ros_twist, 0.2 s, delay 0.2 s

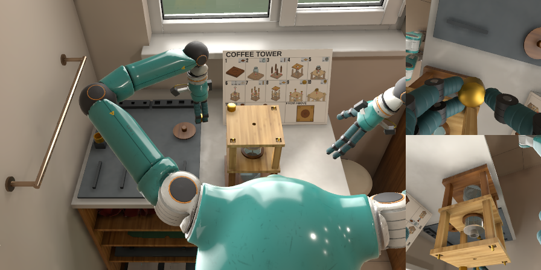R 328 -171 1133, 14 53 -84, -97 24 0, 126, tips 0 -75 146, 12 74 147, -12 74 147. L 425 239 1081, -1 0 -100, 95 30 -1, 18, tips 0 18 145, 12 -18 147, -12 -16 146. Base. Camera -471 96 1971, 67 10 -74, 11 -99 -4

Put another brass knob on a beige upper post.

right_twist: {linear: {x: 0.000, y: 0.000, z: 0.000}, angular: {x: 0.00, y: 0.00, z: 0.00}}
right_gripper: {position: 0.126}
right_thumb: {thumb_x: 0.000, thumb_y: 0.000, thumb_z: 0.000}
right_index: {index_x: 0.000, index_y: 0.000, index_z: 0.000}
right_middle: {middle_x: 0.000, middle_y: 0.000, middle_z: 0.000}
left_twist: {linear: {x: -0.068, y: -0.200, z: 0.091}, angular: {x: 0.01, y: -0.01, z: 0.76}}
left_gripper: {position: 0.004}
left_thumb: {thumb_x: 0.000, thumb_y: 0.000, thumb_z: 0.000}
left_index: {index_x: 0.000, index_y: 0.000, index_z: 0.000}
left_middle: {middle_x: 0.000, middle_y: 0.000, middle_z: 0.000}
cmd_vel: {linear: {x: 0.000, y: 0.000}, angular: {z: 0.00}}
